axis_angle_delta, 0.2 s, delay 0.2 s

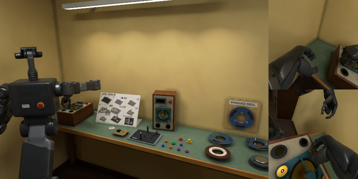R 466 -82 154, 0 -1 -100, -15 99 -1, 15, tips 14 33 123, 24 62 125, 6 63 125, -10 40 62, -21 39 56. L 403 131 221, 24 -66 -71, -94 -35 0, 29, tips 15 -25 124, 24 -68 125, 6 -69 126, -10 -40 66, -21 -39 60. Base. Camera -1505 -610 836, 96 -7 -26, -8 -100 -2

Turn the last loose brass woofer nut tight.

right position: -0.1 0.0 0.1; rotation: 0.01 -0.01 -1.00 34.4; gripper: 0.0; thumb: 0.3 1.2 -0.4; index: -0.2 -0.8 -0.3; middle: 0.0 -0.6 -0.2; ring: 0.0 0.0 -0.4; little: 0.0 0.1 -0.3
left position: 0.0 0.0 0.1; rotation: 0.23 -0.97 0.13 0.1; gripper: 2.9; thumb: 0.0 0.1 0.0; middle: 0.0 0.0 0.0; ring: 0.0 0.0 -0.1; little: 0.0 0.0 0.0
base: 0.0 0.0 0.0
